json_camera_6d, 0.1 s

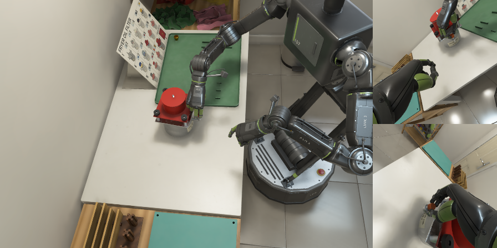R 54 -51 1502, -3 57 82, -14 81 -57, 13, tips 15 33 124, 24 63 125, 6 60 125, -10 43 56, -22 42 51. L 230 64 1326, 10 56 82, 97 12 -20, 0, tips 33 -78 95, 29 -109 122, 5 -40 64, -10 -38 58, -22 -37 55. Base. Camera 2087, -9 -57 -82
{"right": {"position": [0.054, -0.051, 1.502], "rotation": [0.990, 0.132, -0.050, -0.136, 0.811, -0.570], "gripper": 0.013, "thumb": [0.015, 0.033, 0.124], "index": [0.024, 0.063, 0.125], "middle": [0.006, 0.060, 0.125], "ring": [-0.010, 0.043, 0.056], "little": [-0.022, 0.042, 0.051]}, "left": {"position": [0.230, 0.064, 1.326], "rotation": [0.212, -0.817, 0.537, 0.972, 0.120, -0.200], "gripper": 0.000, "thumb": [0.033, -0.078, 0.095], "index": [0.029, -0.109, 0.122], "middle": [0.005, -0.040, 0.064], "ring": [-0.010, -0.038, 0.058], "little": [-0.022, -0.037, 0.055]}, "base": [0.000, 0.000, 0.000]}

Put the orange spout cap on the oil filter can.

{"right": {"position": [0.054, -0.050, 1.505], "rotation": [0.990, 0.133, -0.050, -0.137, 0.811, -0.569], "gripper": 0.000, "thumb": [0.016, 0.043, 0.121], "index": [0.023, 0.056, 0.123], "middle": [0.006, 0.056, 0.123], "ring": [-0.010, 0.043, 0.056], "little": [-0.021, 0.041, 0.052]}, "left": {"position": [0.230, 0.064, 1.326], "rotation": [0.212, -0.816, 0.538, 0.972, 0.120, -0.201], "gripper": 0.000, "thumb": [0.033, -0.078, 0.095], "index": [0.029, -0.109, 0.121], "middle": [0.005, -0.040, 0.064], "ring": [-0.010, -0.038, 0.058], "little": [-0.022, -0.038, 0.055]}, "base": [0.000, 0.000, 0.000]}
